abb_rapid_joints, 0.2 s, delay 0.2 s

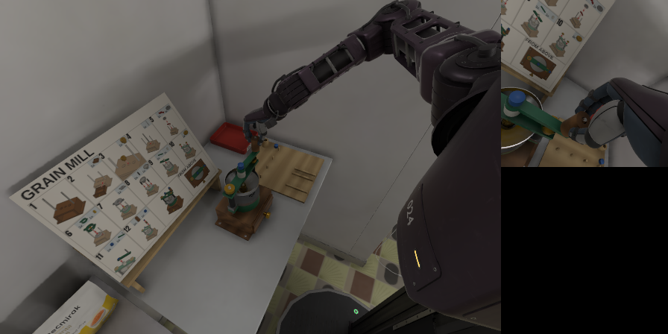R joints 68 83 -94 123 34 -55 84, 424 -333 263, 3 6 -100, 94 -35 0, 18, tips 13 21 105, 20 52 105, 5 53 106, -8 36 47, -18 35 43. Torso joints 854. Base. Camera 262 182 742, 22 -63 -74, -96 -29 -4
MoveAbsJ [67.9,83.3,-94.3,123.2,33.5,-54.9,83.6], vmax, fine, tool0;
g_MoveTo 18.5;
Set_thumb [13.4,21.3,104.5];
Set_index [19.8,51.9,105.5];
Set_middle [5.3,52.7,105.7];
Set_ring [-8.4,36.2,46.9];
Set_little [-18.1,34.7,42.5];
Set_torso [854.1];
Set_base [0.0,0.0,0.0];

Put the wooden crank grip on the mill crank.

MoveAbsJ [67.0,82.7,-94.7,122.6,32.1,-54.5,84.7], vmax, fine, tool0;
g_MoveTo 3.5;
Set_thumb [13.6,26.3,103.6];
Set_index [19.8,50.0,104.5];
Set_middle [5.3,50.7,104.6];
Set_ring [-8.6,35.6,46.5];
Set_little [-17.8,34.7,42.5];
